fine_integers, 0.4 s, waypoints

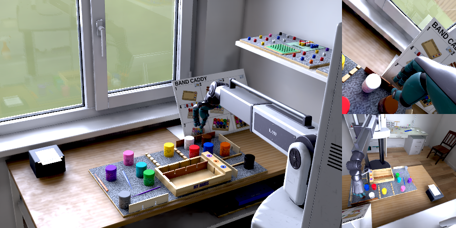R 810 -376 119, -1 0 -100, 97 -25 -1, 13, tips 15 33 121, 23 62 122, 7 62 122, -9 31 78, -18 32 70. Base. Camera -386 1013 1000, 64 -65 -41, -70 -71 3
81048,-37577,11890,-24784,-19192,50,1339,1504,3326,12145,2346,6156,12249,655,6173,12248,-868,3126,7832,-1818,3227,6999,0,0,0

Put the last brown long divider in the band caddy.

84335,-37352,7102,-24836,-19210,9,1351,1513,3245,12138,2334,6191,12327,659,6198,12244,-910,3152,7711,-1775,3252,7042,4,14,0
